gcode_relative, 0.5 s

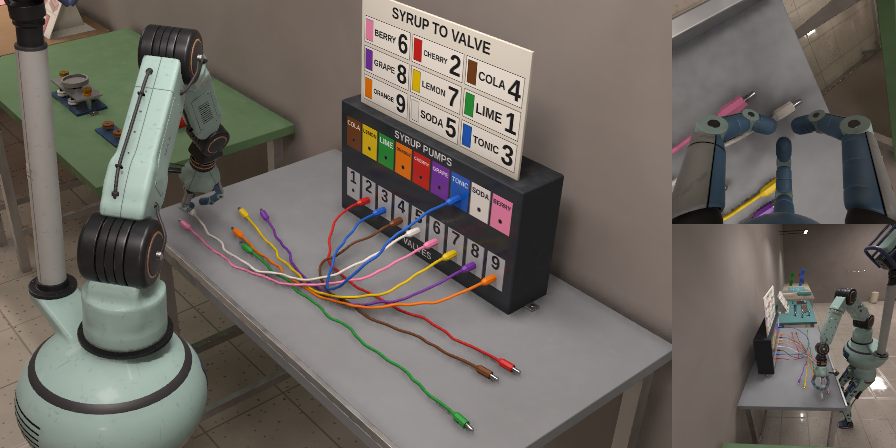R 362 462 41, 2 43 -90, 86 45 23, 19, tips 0 -18 132, 15 9 133, -15 8 132. Base. Camera -477 -1204 1101, 52 68 -52, 79 -61 0

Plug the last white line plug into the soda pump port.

G91 G1 X-5.1 Y-17.4 Z-11.9 A-2.5 B0.3 C12.5 S3.5
M100 (thumb) 0.0 5.6 0.1
M100 (index) -6.5 -3.7 0.1
M100 (middle) 5.6 -2.8 0.1
